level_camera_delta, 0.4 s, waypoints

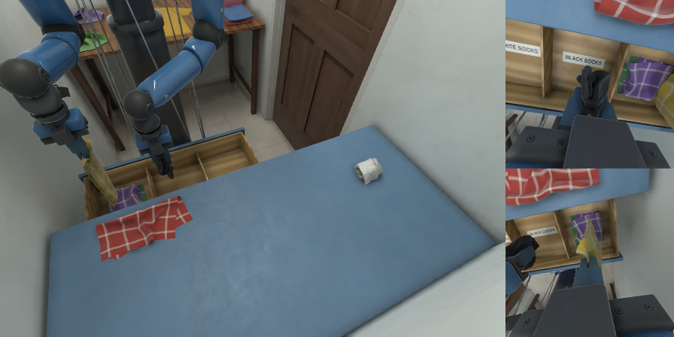R -444 515 438, 0 100 0, -91 0 -41, 3. L -277 632 510, 0 100 0, -91 0 -41, 27. Base. Camera 1444, 2 79 61, 100 -2 0

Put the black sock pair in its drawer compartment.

R500500500500500500497 L491594488500499501499 B500500500
